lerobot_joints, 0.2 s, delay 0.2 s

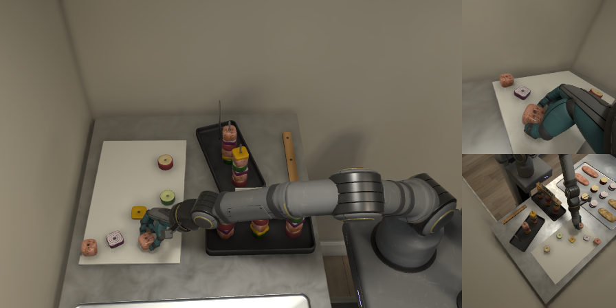R joints -31 48 -42 92 35 9 46, 655 -26 39, 42 28 -86, 55 -84 0, 18, tips 13 18 104, 13 59 105, 5 37 60. Torso joints 532. Base. Camera 492 614 1055, -3 -66 -75, -100 3 1
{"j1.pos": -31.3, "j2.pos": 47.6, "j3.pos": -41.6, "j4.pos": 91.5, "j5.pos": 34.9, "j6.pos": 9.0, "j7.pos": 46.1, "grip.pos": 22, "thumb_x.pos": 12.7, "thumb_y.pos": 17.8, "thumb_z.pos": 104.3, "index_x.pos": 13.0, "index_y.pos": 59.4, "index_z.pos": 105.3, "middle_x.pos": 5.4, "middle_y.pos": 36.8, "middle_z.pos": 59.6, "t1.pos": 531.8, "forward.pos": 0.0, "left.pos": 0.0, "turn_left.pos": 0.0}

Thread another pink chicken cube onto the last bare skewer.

{"j1.pos": -20.4, "j2.pos": 32.1, "j3.pos": -36.2, "j4.pos": 99.2, "j5.pos": 31.0, "j6.pos": 9.8, "j7.pos": 33.8, "grip.pos": 3, "thumb_x.pos": 13.7, "thumb_y.pos": 31.8, "thumb_z.pos": 101.3, "index_x.pos": 14.7, "index_y.pos": 45.7, "index_z.pos": 102.3, "middle_x.pos": 5.4, "middle_y.pos": 36.8, "middle_z.pos": 55.9, "t1.pos": 531.8, "forward.pos": 0.0, "left.pos": 0.2, "turn_left.pos": 0.0}
